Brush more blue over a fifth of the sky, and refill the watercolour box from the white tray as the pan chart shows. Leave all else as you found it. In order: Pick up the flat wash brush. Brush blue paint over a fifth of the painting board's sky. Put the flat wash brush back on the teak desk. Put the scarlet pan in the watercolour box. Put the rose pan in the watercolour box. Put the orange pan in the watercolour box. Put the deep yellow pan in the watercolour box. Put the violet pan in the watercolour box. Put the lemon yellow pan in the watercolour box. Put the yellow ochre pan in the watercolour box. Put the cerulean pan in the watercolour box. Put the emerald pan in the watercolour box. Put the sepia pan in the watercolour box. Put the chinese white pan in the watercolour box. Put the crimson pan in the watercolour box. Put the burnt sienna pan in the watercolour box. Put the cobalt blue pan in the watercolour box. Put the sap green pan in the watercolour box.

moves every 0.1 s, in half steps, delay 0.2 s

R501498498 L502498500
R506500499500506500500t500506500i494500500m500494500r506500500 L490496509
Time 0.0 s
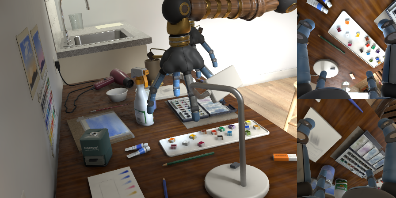C520 R532597609500600500516500401195t500390679i609500679m500609679r391500679e624533658 L514592491500600500484500599195t500610679i610500679m500390679r390500679e607526537

R511502502500514500500t500512500i489500500m500489500r511500500 L472494523
R515502503500522500500t500511500i489500500m500489500r511500500 L452486532
R519504502500528500500t500509500i489500500m500489500r511500500 L434480534
R521506501500532500500t500506500i489500500m500489500r511500500 L425470513
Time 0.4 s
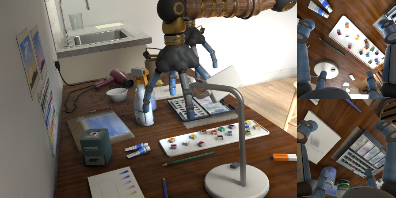C520 R534597609500600500508500400182t500399679i601500679m500601679r399500679e625534657 L509591494501600500484500599195t500610679i610500679m500390679r390500679e605525537

R521508503500534500500t500505500i489500500m500489500r511500500 L422458481
R523506501500534500500t500505500i489500500m500489500r511500500 L424452456
R523506501502534500500t500507500i489500500m500489500r511500500 L430450445
R523506503502534500500t500508500i489500500m500489500r511500500 L435450439e422458467
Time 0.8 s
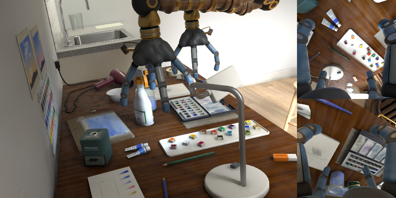C520 R538599610500600499483499401160t500408679i588500679m500588679r412500679e632537653 L492583494501600500484501599195t500610679i610500679m500390679r390500679e590517535

R524508505500536500500t500508500i489500500m500489500r511500500 L439452432
R524508505500536500500t500508500i489500500m500489500r511500500 L448456426
R523508503500534500500t500509500i489500500m500489500r511500500 L458460417
R523506503500534500500t500509500i488500500m500488500r512500500 L470464408
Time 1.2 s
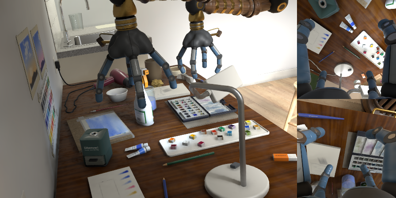C520 R542601611499600499456499410138t500417679i575500679m500575679r425500679e640541647 L477573480501600500484500599195t500610679i610500679m500390679r390500679e572508527

R523506503501534498500t500509500i488500500m500488500r512500500 L481470402
R523506503501536498500t500509500i488500500m500488500r512500500 L493476401e462484451
R523508503500536500500t500511500i487500500m500487500r513500500 L503480399e466488452
R523508503500534500500t500512500i487500500m500487500r513500500 L509484397e470494450
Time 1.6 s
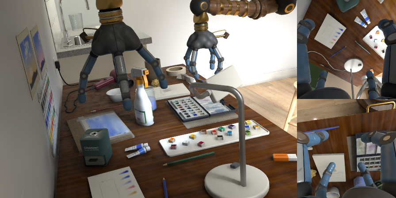C520 R547603612500600500434500425113t500428679i561500679m500561679r439500679e647543641 L471566460501600500484500599195t500610679i610500679m500390679r390500679e561503515

R523506503500534500500t500512500i487500500m500487500r513500500 L511486397e471494445
R521506503500534500500t500513500i487500500m500487500r513500500 L511484397
R523508503500534500500t500513499i487500499m500487499r513500499 L513486398
R523508503500536500500t500513499i487500499m500487499r513500499 L518488399
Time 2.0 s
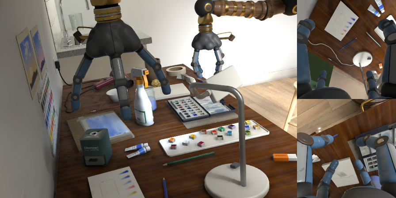C520 R552605613499600500416499446083t500443679i546500679m500546679r454500679e653544636 L472563437501600500484500599195t500610679i610500679m500390679r390500679e554501504

R524506505500536500500t500513500i488500500m500488500r512500500 L520488399
R524506505500534498500t500512500i495500500m500495500r505500500e516504482 L523488398e480492441
R523508503500534498500t500511500i495500500m500495500r505500500e514502482 L528490399e482492441
R521508503500536500500t500503500 L533492402e486496440
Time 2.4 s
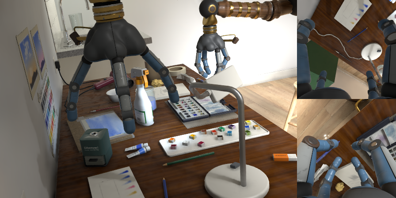C520 R557607614499600500404499471052t500460679i531500679m500531679r469500679e659545631 L476560415501600500484500599195t500610679i610500679m500390679r390500679e549501490

R521506503500536500500t500502498i492500497m500492497r508500497 L537494403e490498439
R523506503500534500500t500502500i499500500m500499500r501500500 L539494403e492498438
R523508503500534500500t500504500 L543496404e494498438
R524508505500534500500 L546498407e496500439
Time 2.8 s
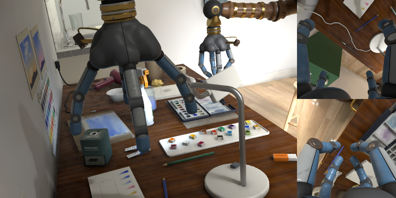C520 R561609615500600500400500499040t500466678i526500678m500526678r474500678e665545626 L483558393500600500484500599195t500610679i610500679m500390679r390500679e546499477

R524508505500534500500t500504500 L549498409e499498441
R522508505500536500500t500501499i496500498m500496498r504500498 L551498410
R521508503500536500500t500504498i492500496m500492496r508500496 L553498412
R521510503500532500500t500501500i499500499m500499499r501500499 L553500412
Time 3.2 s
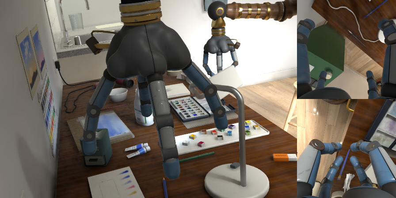C520 R566611616499600500403499526037t500471678i527500679m500527679r473500679e670545621 L494558372500600500484500599195t500610679i610500679m500390679r390500679e545499463

R519510504500528500500t500503500i497500499m500497499r503500499 L553498412
R515512503500522498500t500505499i495500498m500495498r505500498 L550498416
R511514502500516498500t500506498i492500497m500492497r508500497 L545498422e506490439
R506512501500510500500t500498502i506500503m500506503r494500503 L538498436e507490449
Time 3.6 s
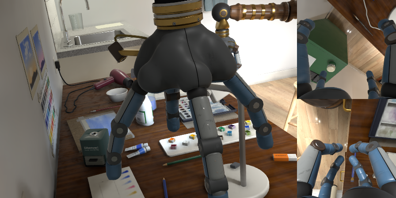C520 R570613617500600500412500548030t500473678i523500677m500523677r477500677e675544616 L505558353500600501484500599195t500610679i610500679m500390679r390500679e547499449

L532498452e507492459
Rt500495502 L521498468
hold
L502496501
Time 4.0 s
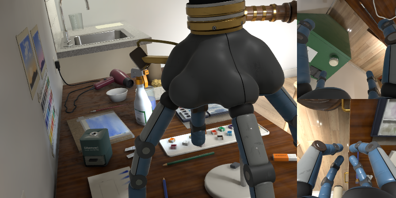C520 R571615617500600500416500554033t500473679i526500678m500526678r474500678e675545614 L513558339500600501484499599195t500610679i610500679m500390679r390500679e548497437

hold
hold
R502500501
hold
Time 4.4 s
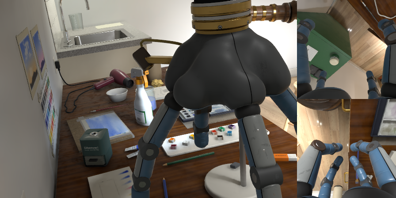C520 R571615617500600500415500553036t500472679i527500679m500527679r473500679e675544614 L514558339500600500484500599195t500610679i610500679m500390679r390500679e549497436

R503500503 L502496501
hold
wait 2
L502498501 B501495501
B503483504
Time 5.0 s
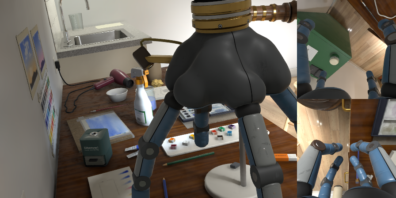C520 R571616617500600500415500553036t500472679i527500679m500527679r473500679e676544614 L514558339500600500484500599195t500610679i610500679m500390679r390500679e549497436

B506468509
R500504508 B508456512
B510449513
B510448514
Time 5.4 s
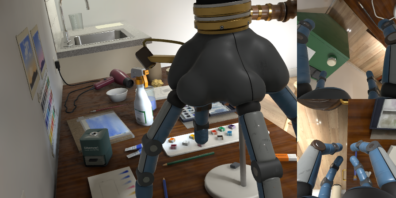C520 R566615624500600501414499552036t500472679i527500679m500527679r473500679e672544621 L515559344500600501482499598195t500610679i610500679m500390679r390500679e547497442

B509452513
B507463510
B504478506
hold
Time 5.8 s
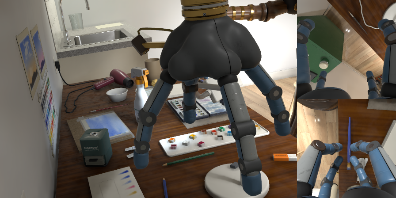C520 R554616643500600499412500548036t500472679i527500679m500527679r473500679e660544643 L513557362501600500479500598195t500610679i610500679m500390679r390500679e543497459

hold
hold
hold
hold
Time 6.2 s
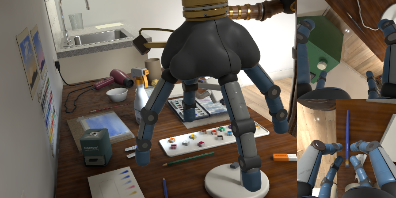C520 R553615645500600500412500548036t500472679i527500679m500527679r473500679e657544649 L514558363500600500478500597195t500610679i610500679m500390679r390500679e542497463

hold
hold
hold
hold
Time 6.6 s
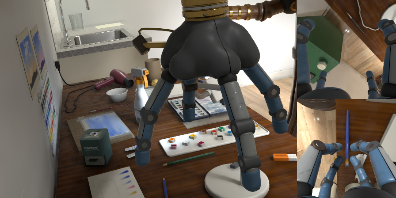C520 R553616645500600500412500548036t500472679i527500679m500527679r473500679e657544648 L513558363500600500478500598195t500610679i610500679m500390679r390500679e542497463

R500512498
R499526496
R497530496
R498528498
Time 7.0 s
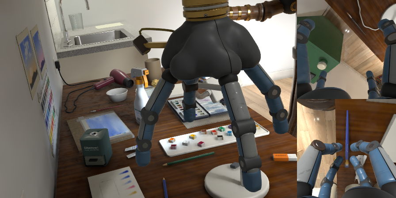C520 R553618645500600500412500548036t500472679i527500679m500527679r473500679e657544648 L514558363500600500478500598195t500610679i610500679m500390679r390500679e542497463

R500524500
R502520500
R502514500
R502510502
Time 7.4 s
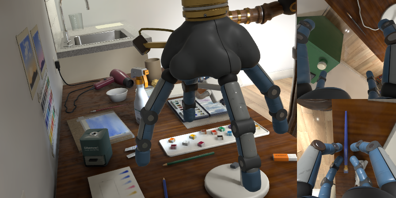C520 R552624644500600500412500548036t500472679i527500679m500527679r473500679e656545648 L514558363500600500478500598195t500610679i610500679m500390679r390500679e542497463

R502508502
hold
R502504500
hold
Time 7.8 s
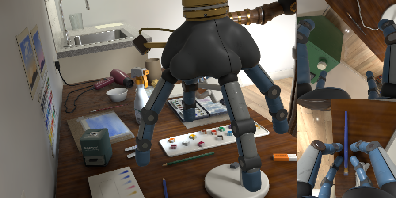C520 R552626644500600500412500548036t500472679i527500679m500527679r473500679e656545647 L514558363500600500478500598195t500610679i610500679m500390679r390500679e542497463

hold
R502502502t500505500i495500500m500495500r505500500
R502500502
Rt500505500i495500500m500495500r505500500
Rt500505500i494500500m500494500r506500500
Rt500505500i495500500m500495500r505500500
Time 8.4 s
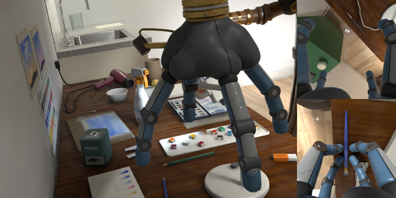C520 R552626644500600500412500548028t500476679i524500679m500524679r476500679e656545647 L514558363500600500478500598195t500610679i610500679m500390679r390500679e542497463

Rt500505500i494500500m500494500r506500500
Rt500505500i494500500m500497500r501500500
R502500500t500501499i497500498m500497498r503500498
Rt500503498i494500496m500493496r508500496
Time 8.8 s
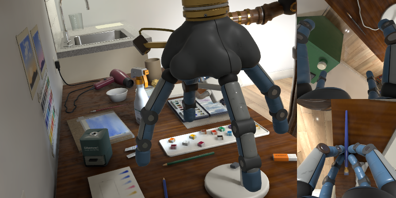C520 R552625644500600500412500548018t500482679i519500680m500519680r481500680e656545648 L514558363500600500478500598195t500610679i610500679m500390679r390500679e542497463

Rt500504497i493499495m499492495r509501495
Rr507501497
Ri496498498m498496498r504502498
Rr504502498
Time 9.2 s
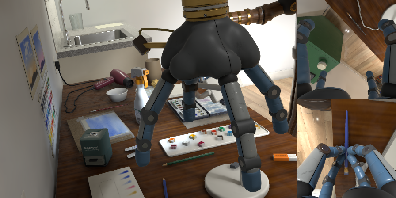C520 R552625644500600500412500548012t500484678i515501677m501515677r485499677e656545647 L514558363500600500478500598195t500610679i610500679m500390679r390500679e542497463

hold
R500500502i496497498m498496498r504503498
R500488502
R502474498t500502499i495499498m499495498r505501498
R499460484t500503499i494500497m499494497r506501497
R494454464t500503498i493500496m499493496r507501496
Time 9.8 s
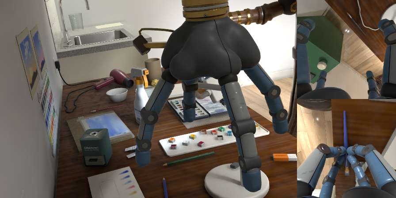C520 R552624644500600500412500548010t500485677i514500677m501515677r485499677e656545647 L514558363500600500478500598195t500610679i610500679m500390679r390500679e542497463

R488464437500502500500t500504498i492500496m498492496r508502496e477512494
R482478416498504498500r509502495e466518489
R478490406t500504498i492499496m498492496
R480498402498502498500
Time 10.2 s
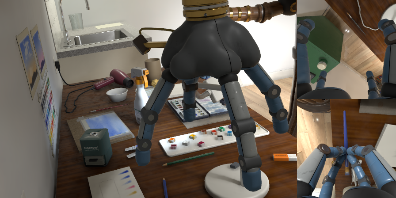C520 R551616636500600500412500548009t500486677i513501677m502514677r485498677e655546647 L514558363500600500478500598195t500610679i610500679m500390679r390500679e542497463

R479500400
R480498402498502500500
R480498402496502501500
R480500402496502499500
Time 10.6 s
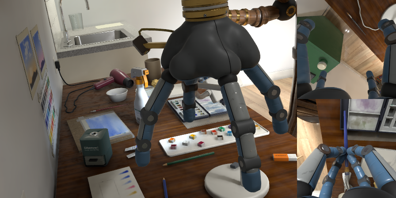C520 R546614614501600499413501550009t500486677i513501677m502514677r486498677e646551642 L514558363500600500478500598195t500610679i610500679m500390679r390500679e542497463

R480500402496502499500
R480500402
R480500402498502500500
R480498402496504501500
